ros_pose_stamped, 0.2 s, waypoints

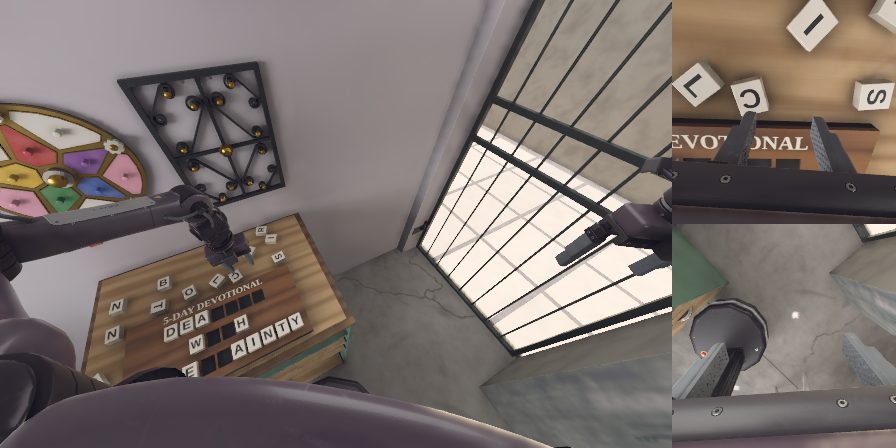R 402 -418 380, 0 0 -100, 0 -100 0, 110. L 442 369 89, 4 -6 -100, 56 -82 7, 52. Base. Camera 131 12 725, 64 10 -76, 16 -99 0
right_pose: {position: {x: 0.4021, y: -0.4177, z: 0.3799}, orientation: {x: 1.000, y: 0.000, z: -0.001, w: 0.000}}
right_gripper: {position: 0.1100}
left_pose: {position: {x: 0.4417, y: 0.3693, z: 0.0892}, orientation: {x: 0.955, y: 0.295, z: 0.010, w: 0.034}}
left_gripper: {position: 0.0520}
base: {forward: 0.0000, left: 0.0000, turn_left: 0.000}

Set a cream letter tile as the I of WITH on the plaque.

right_pose: {position: {x: 0.4023, y: -0.4176, z: 0.3799}, orientation: {x: 1.000, y: 0.000, z: -0.001, w: 0.000}}
left_pose: {position: {x: 0.4873, y: 0.3842, z: 0.0823}, orientation: {x: 0.869, y: 0.495, z: 0.001, w: 0.016}}
